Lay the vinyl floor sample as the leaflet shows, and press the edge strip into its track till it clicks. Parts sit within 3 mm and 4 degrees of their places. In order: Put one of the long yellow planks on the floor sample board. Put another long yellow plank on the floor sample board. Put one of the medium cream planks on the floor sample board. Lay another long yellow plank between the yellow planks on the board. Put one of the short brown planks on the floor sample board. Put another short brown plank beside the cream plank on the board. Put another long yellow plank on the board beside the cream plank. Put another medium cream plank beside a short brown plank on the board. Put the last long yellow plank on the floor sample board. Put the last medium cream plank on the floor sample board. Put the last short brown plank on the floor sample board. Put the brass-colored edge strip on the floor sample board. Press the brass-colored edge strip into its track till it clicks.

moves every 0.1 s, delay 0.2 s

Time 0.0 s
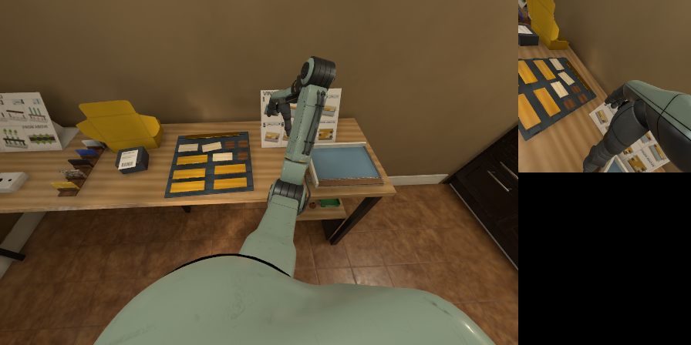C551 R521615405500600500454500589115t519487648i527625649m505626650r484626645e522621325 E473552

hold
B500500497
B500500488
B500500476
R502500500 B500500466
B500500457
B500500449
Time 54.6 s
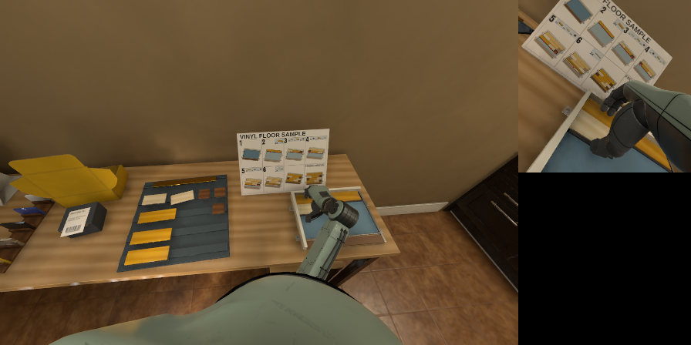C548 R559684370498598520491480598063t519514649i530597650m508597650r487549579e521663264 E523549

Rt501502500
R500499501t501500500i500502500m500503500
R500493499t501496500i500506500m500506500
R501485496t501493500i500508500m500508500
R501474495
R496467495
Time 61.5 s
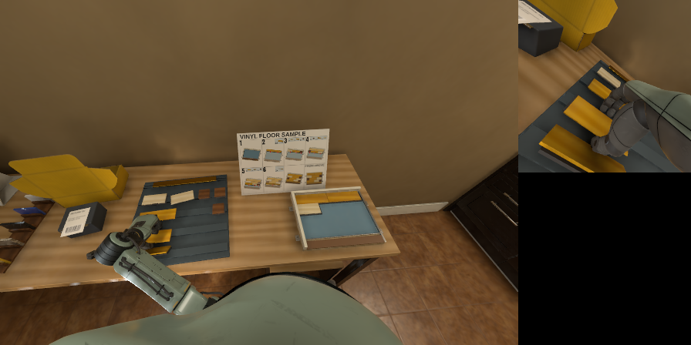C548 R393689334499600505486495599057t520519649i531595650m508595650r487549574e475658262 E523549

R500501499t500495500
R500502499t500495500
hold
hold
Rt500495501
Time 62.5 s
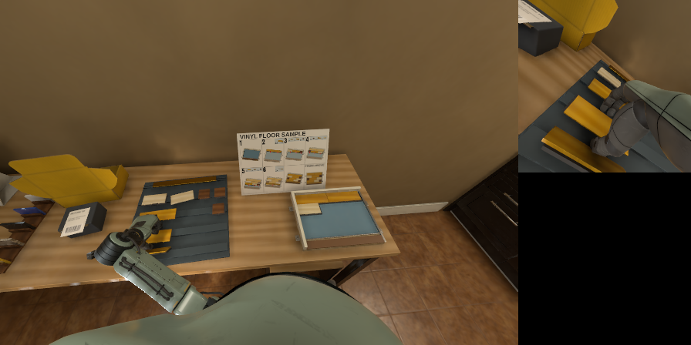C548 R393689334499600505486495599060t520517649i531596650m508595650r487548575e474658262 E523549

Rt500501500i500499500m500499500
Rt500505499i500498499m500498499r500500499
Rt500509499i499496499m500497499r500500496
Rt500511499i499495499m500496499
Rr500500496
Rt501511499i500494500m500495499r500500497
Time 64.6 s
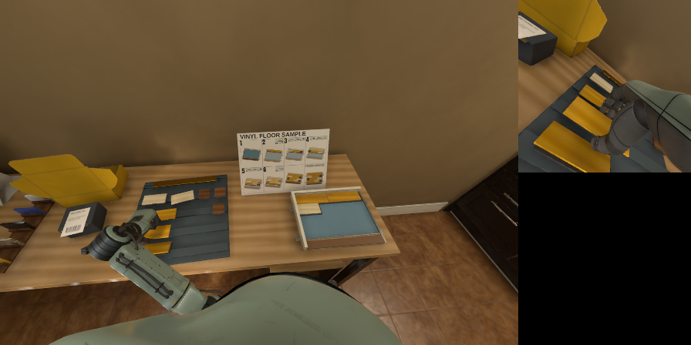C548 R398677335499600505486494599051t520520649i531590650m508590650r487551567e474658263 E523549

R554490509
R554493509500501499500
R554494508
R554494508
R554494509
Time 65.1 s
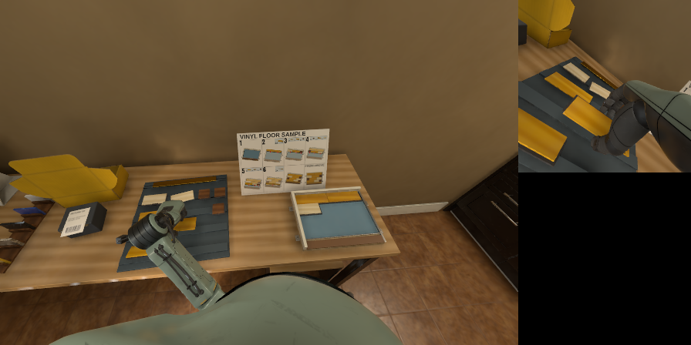C548 R425670339499600505486495599051t520520649i531590650m508590650r487551567e488662261 E523549

R554495509
R554495508500501499500
R554495508
R554495509
R554496509500501500500
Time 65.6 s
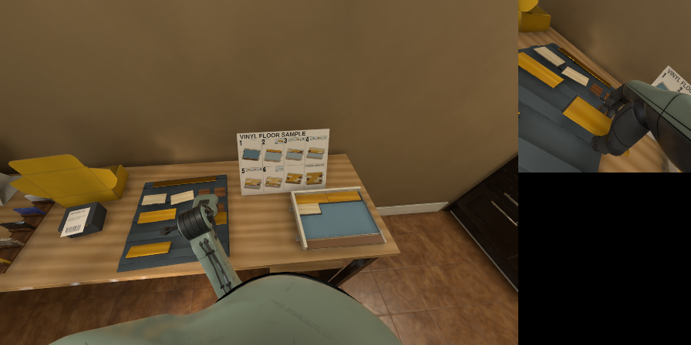C548 R455667344499600505487495599051t520520649i531590650m508590650r487551567e500664255 E523549

R554496508
R554496508
R552496508
R551498508500501499500
R552498509
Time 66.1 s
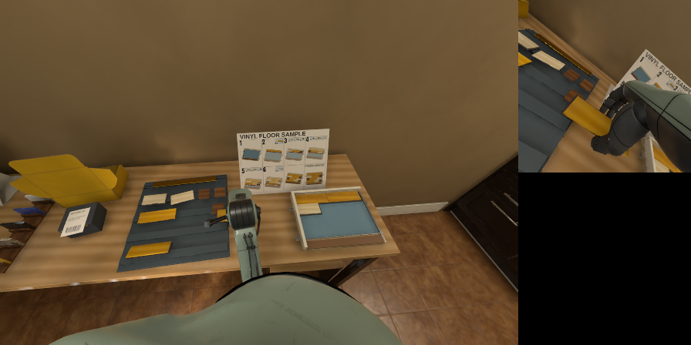C548 R485665349498600505487495599051t520520649i531590650m508590650r487551567e506665252 E523549

R554498509
R554498509
R554498508500501499500
R554498508
R554499509
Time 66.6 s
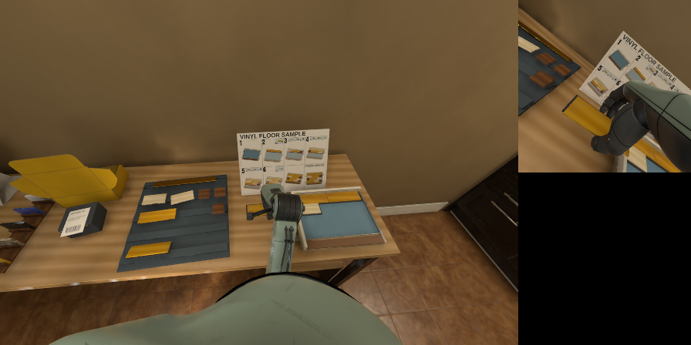C548 R514664354498600505488495599051t520520649i531590650m508590650r487551567e510665256 E523549

R554500509
R554500509500501499500
R553499508
R553500508
R554501508500501499500
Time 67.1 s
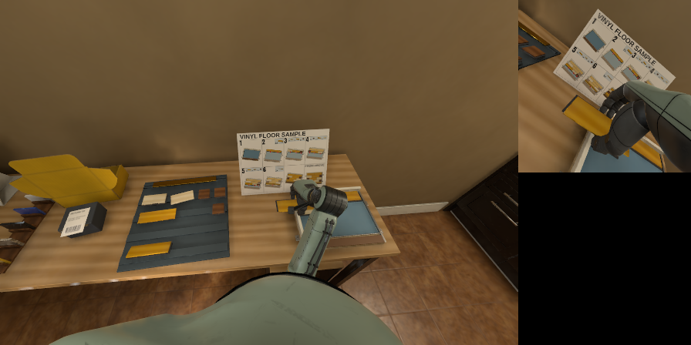C548 R544664359499600505489495599051t520520649i531590650m508590650r487551567e519662266 E523549

R554501509
R554501509
R554503508
R553508508
R549514508
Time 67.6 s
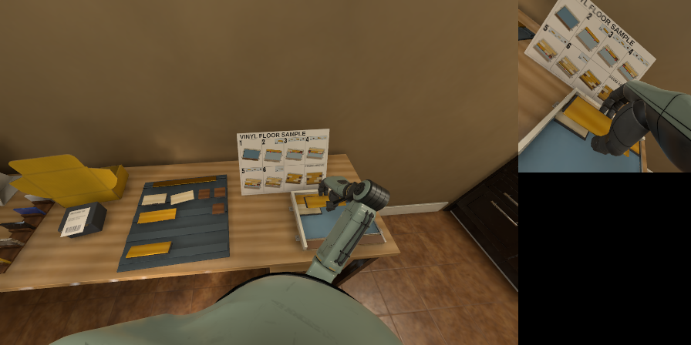C548 R574665363499600505489495599051t520520649i531590650m508590650r487551567e534657276 E523549

R534526505
R517537503
R504537501
R499530500
R498521500
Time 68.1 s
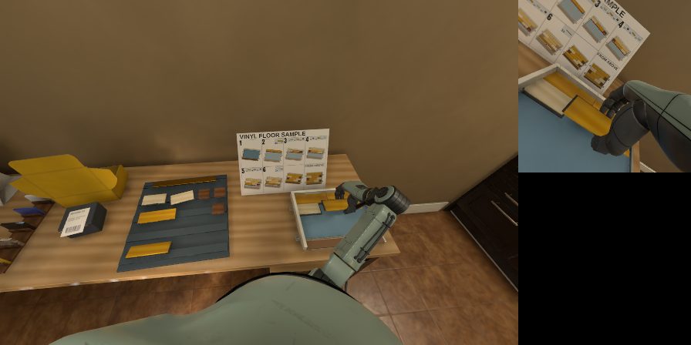C548 R592678366498600505489495599051t520520649i531590650m508590650r487551567e543652279 E523549

R499511500
R499504500
hold
R499500500
R500500500500501500500
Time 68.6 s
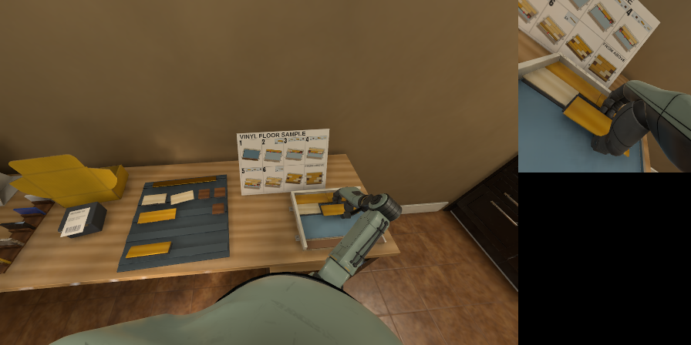C548 R592686366499600505490495599051t520520649i531590650m508590650r487551567e541654277 E523549

hold
Rt500511498i500495499r500501500
hold
R499500500500499500500
R498500500
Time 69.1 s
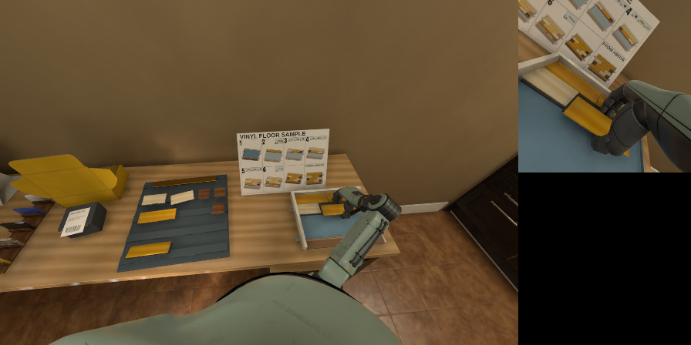C548 R592686366499600505490495599051t520520649i531591650m508590650r487551567e541654277 E523549

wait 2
R500500500
hold
Rt500508499
Rt500503500i500498500m500498500
Rt500499500i500501500m500501500
hold
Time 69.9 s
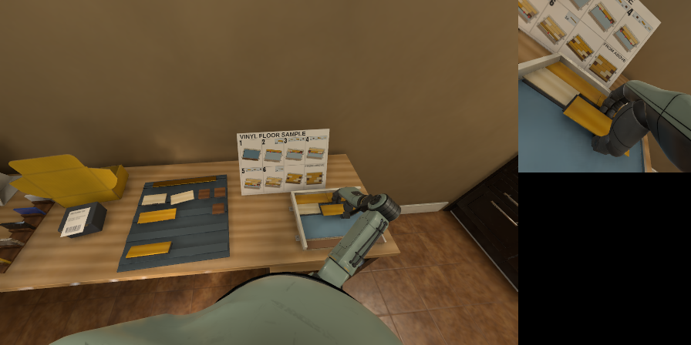C548 R592686366499600505490495599051t519520648i531591650m508590650r487552567e541654277 E523549

Ri500501500m500501500
Rt500499500i500501500m500501500
Rt500498500i500503500m500503500
Rt500497500i500505500m500505500r500498505
Ri500504500r500499506
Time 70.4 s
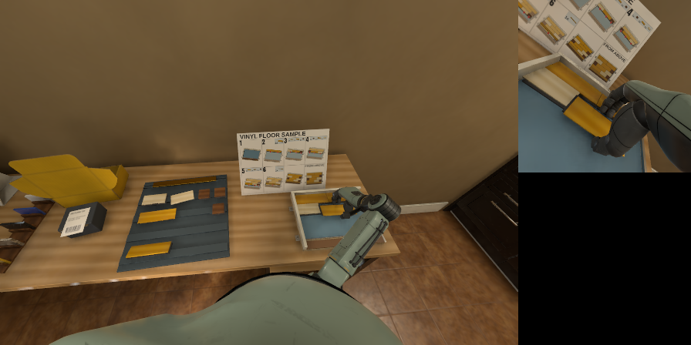C548 R592686367499600505490495599055t519519648i531592650m508592650r487552567e541654277 E523549

Rr500499506
R500500500501500500500r500499506
R503498499507501501500r500498505
R507495499514501501500
R507495502512501501500
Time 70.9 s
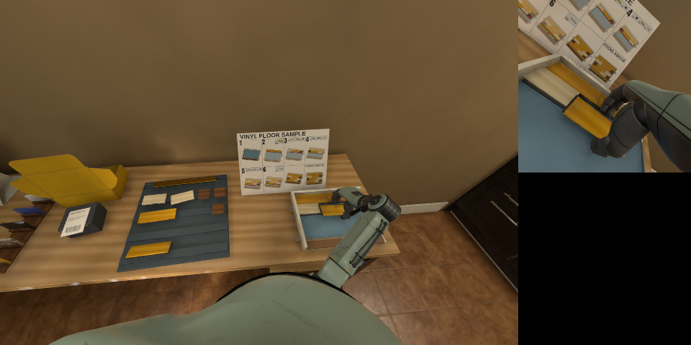C548 R592686367499600507490493599061t519516648i531596650m508597650r487549576e541654276 E523549

R503498507r500500501
R498500511r500500501
R494501513r500500501
R493500511
R493500509
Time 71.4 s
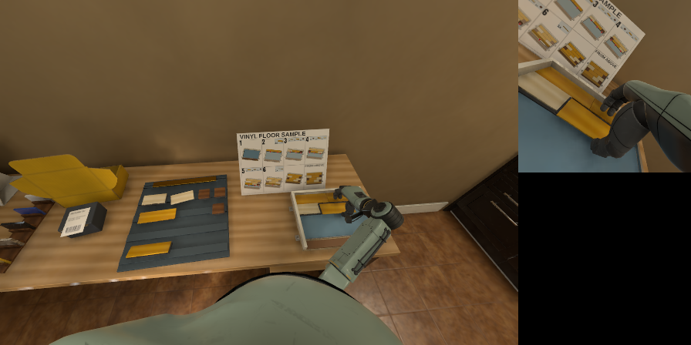C548 R593684370498598520491480598063t519515648i531597650m508597650r487548579e540655274 E523549

R496501507t503507501
R497501505t505511501
R497502504t506514501
Rt506516501
Rt507518500
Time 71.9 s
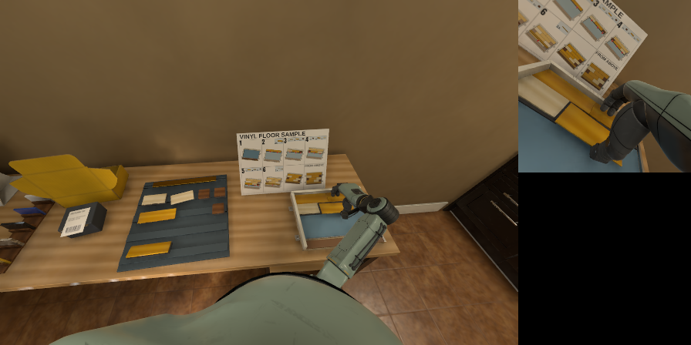C548 R592684373498598519491481598072t516506648i531597650m508597650r487548579e540655276 E523549

Rt508520500
Rt508521500
Rt508522499
Rt509523499
Rt509524499
Rt509525498
R497497506t509526498
R496491506t509527498
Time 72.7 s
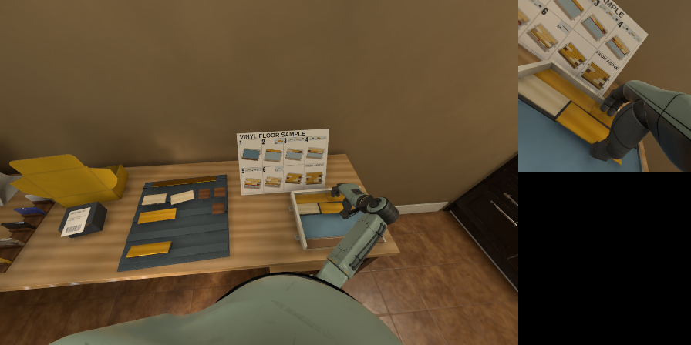C548 R592684373499598518491482598069t517509649i531597650m508597650r487548579e540655276 E523549

R487490507500500500500t506520498
R475490509499500500500
R464493510497500500500t502517498
R457496512496500500500t503518498
R459503513497500500500
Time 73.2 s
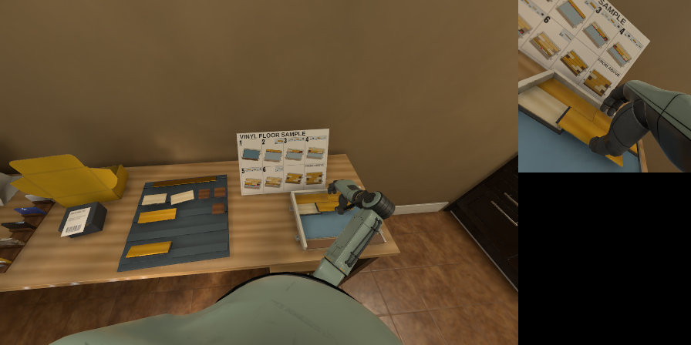C548 R585679374499599516491484598061t522516649i531597650m508597650r487548579e538655277 E523549

R464508512498500501500t504521497
R475513510499500501500
R487516508t508529497
R496512508t510533497
R501505509t510536496
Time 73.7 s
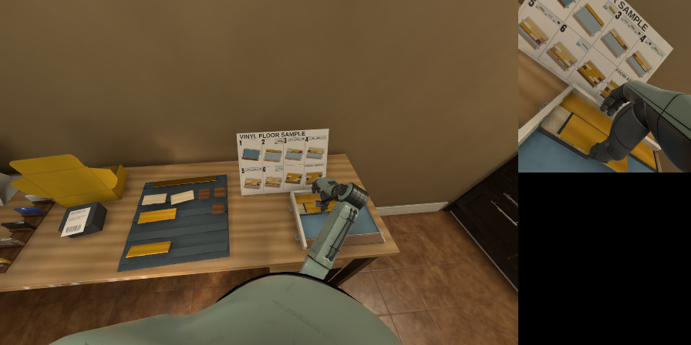C548 R569682377500600508491492599073t516505648i531597650m508597650r487548579e530657278 E523549

R504501507t510538496
R507498505502500501500t508540495
R514496501t506541494
R524496496501500500500t503542493
R532497491500500500500t498539493
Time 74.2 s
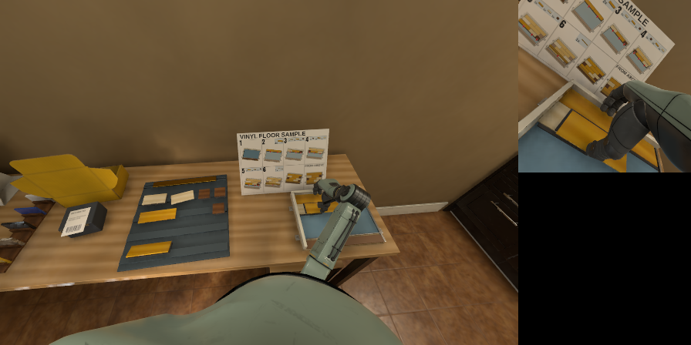C548 R572682376499600507491493599070t525507649i531597650m508597650r487548579e531657278 E523549

R536499490500500500500t496533493
R534501491500500499500t493525494
R526502492t493516496
R516500495500500500500t493508498
Rt494500500
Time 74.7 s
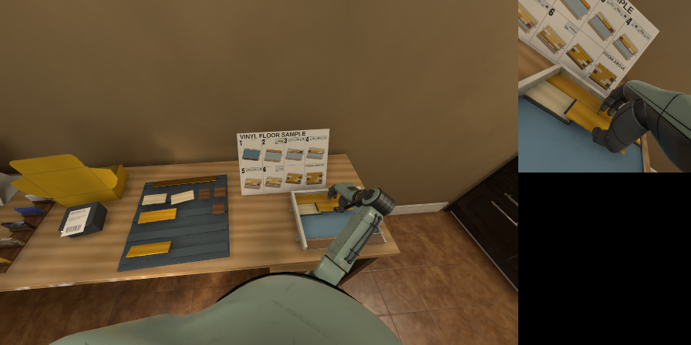C548 R588681369499600505491495599041t525536645i531597650m508597650r487548579e539655278 E523549

Rt496494502
Rt498483504
Rt501479504r500500501
Rt502482502
hold
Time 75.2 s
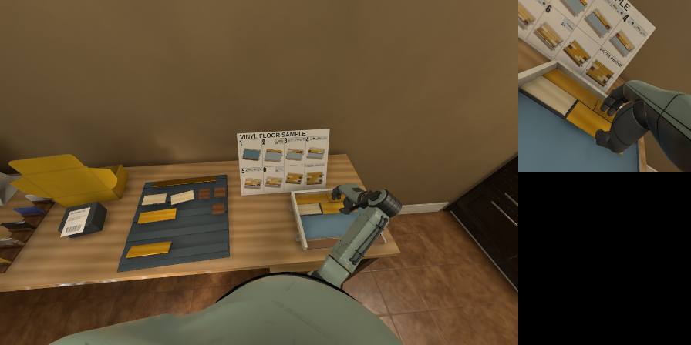C548 R591681368499600505491495599048t518530647i531597650m508597650r487548579e541654278 E523549

hold
R501498501502500500500
R503496502504500500500
R504496503506499500500
R505498503507499500500
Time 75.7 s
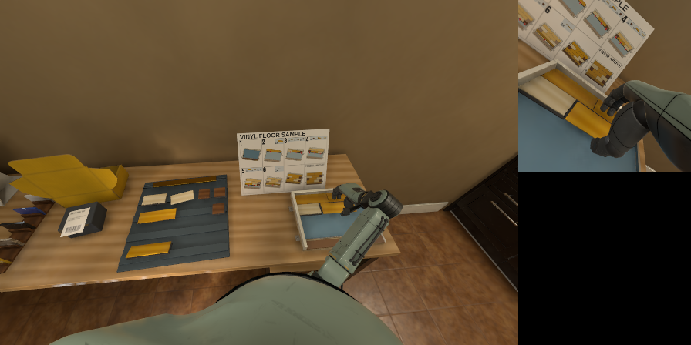C548 R591681368499600507491493599062t519516649i531597650m508597650r487548580e541654277 E523549

R505502503507500501500
R505507503507501501500
R503511502
R500512501
R499508504
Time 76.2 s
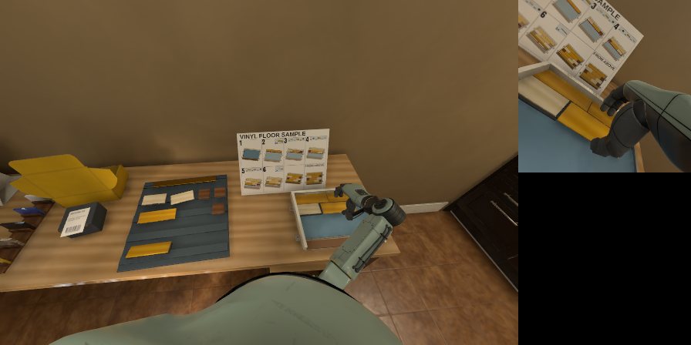C548 R594682370498598519491481598062t519516649i531597650m508597650r487548580e541655275 E523549

R499503508
R497499508
R495500505
R494500503501500500500t500505500
R495500503t502507500
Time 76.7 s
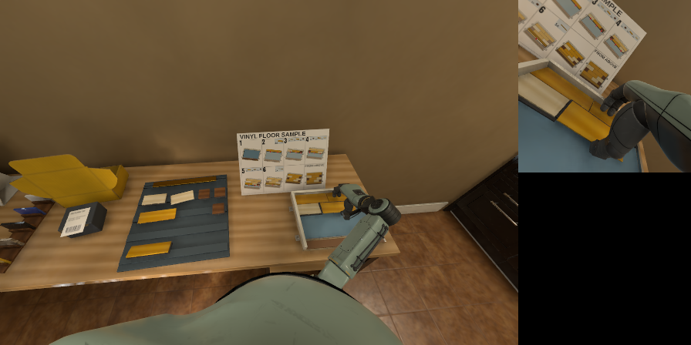C548 R593684373498598519491481598067t519511649i531597650m508597650r487548580e541655276 E523549

R496501503t503508500
Rt504510500
Rt504512500
Rt505513500
R498500502t506514500
R498494503t506515500
R501489504t506515500
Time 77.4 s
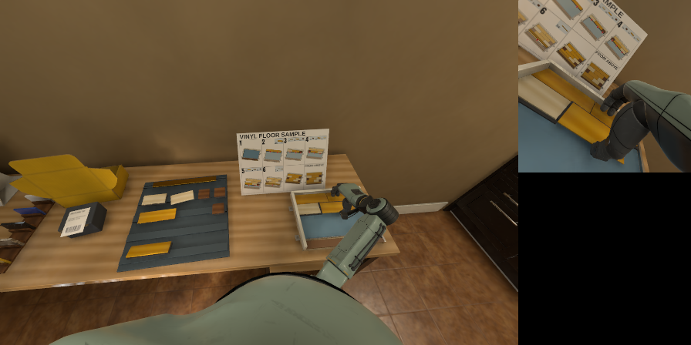C548 R592684373499598520491480598068t517510648i531597650m508597650r487548580e540655276 E523549

R513489507
R528491510
R540495514t499511499
R545498517t497512499
R540502517t496515499
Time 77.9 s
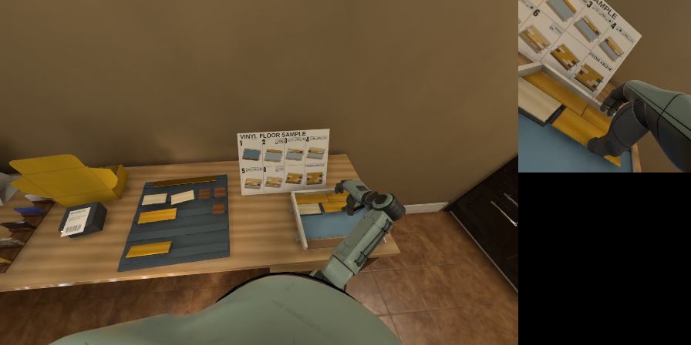C548 R598680375498598519491481598064t524513649i531597650m508597650r487548580e545652279 E523549

R531506515t494520499
R518511511t493524498
R506512508t493529498
R497508507t493533497
R492507507t492536497
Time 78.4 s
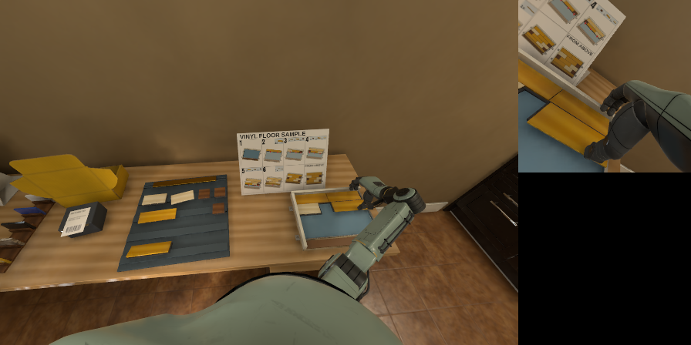C548 R615682381497598518492482598076t524502649i531597650m508597650r487548580e558642287 E523549

R489507507t494537496
R487506507503498500500t496539495
R488506508t500541495
R491505509t504542495
R498505510t508544494
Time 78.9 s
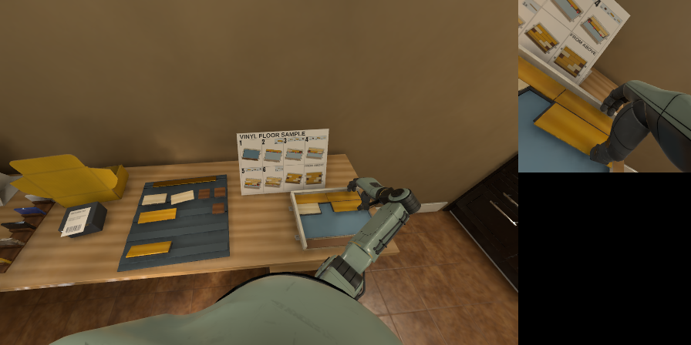C548 R612683380499599517492483598074t513504648i531597650m508597650r487548580e555644287 E523549

R505505511t511545494
R505505511t511545494
Rt509545493
hold
hold
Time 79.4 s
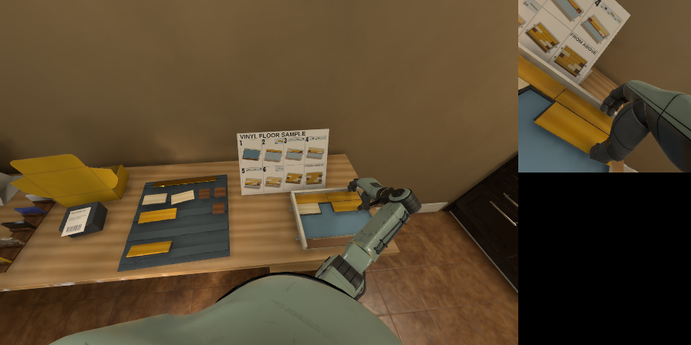C548 R613683380499599517492483598072t516505648i531597650m508597650r487548580e556643287 E523549

R498505505
R498505499
R498504495
R499503492t505538493
R498500492t506533493
